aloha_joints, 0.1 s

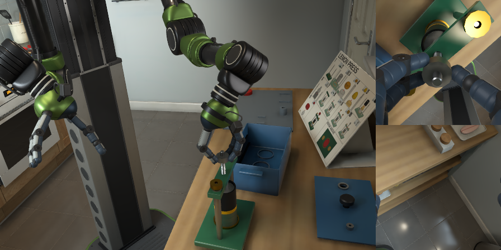R joints 34 -11 135 41 -105 53, 456 -357 332, 67 -24 -71, 1 -95 32, 126, tips 0 -75 146, 12 74 147, -12 74 147. L joints -21 36 61 40 -97 92, 615 -57 233, 1 0 -100, -40 -92 0, 22, tips 0 20 144, 12 -18 146, -12 -19 146. Torso joints 827. Base. Camera 1102 -579 707, -67 58 -47, 69 72 -9
[-0.363, 0.635, 1.069, 0.700, -1.696, 1.614, 0.17, 0.000, 0.020, 0.144, 0.012, -0.018, 0.146, -0.012, -0.019, 0.146, 0.587, -0.197, 2.361, 0.721, -1.838, 0.918, 1.00, 0.000, -0.075, 0.146, 0.012, 0.074, 0.147, -0.012, 0.074, 0.147, 0.827, 0.000, 0.000, 0.000]

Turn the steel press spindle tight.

[-0.363, 0.676, 0.999, 0.703, -1.791, 1.455, 0.06, 0.000, 0.016, 0.143, 0.012, -0.015, 0.145, -0.012, -0.016, 0.145, 0.588, -0.198, 2.364, 0.722, -1.839, 0.918, 1.00, 0.000, -0.075, 0.146, 0.012, 0.074, 0.147, -0.012, 0.074, 0.147, 0.827, 0.000, 0.000, 0.000]
